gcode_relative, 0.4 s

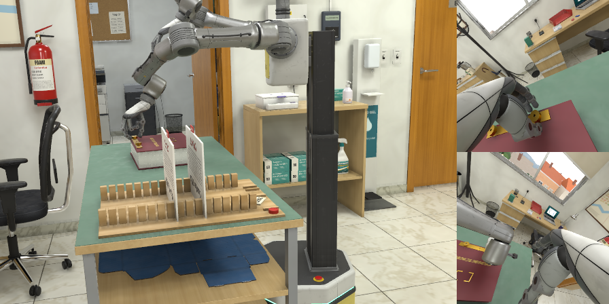R 557 75 1284, 0 0 -100, 100 0 0, 104, tips 9 -10 133, 25 112 135, 7 113 135, -11 113 131. L 706 209 948, 0 -2 -100, -83 -56 1, 31, tips 15 -27 134, 26 -74 135, 7 -74 135, -11 -43 71. Base. Camera 211 2231 1333, 5 -97 -23, -100 -4 -3

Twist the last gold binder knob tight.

T2 G91 G1 X1.0 Y0.0 Z0.4 A0.1 B-0.3 C50.6 S31.3
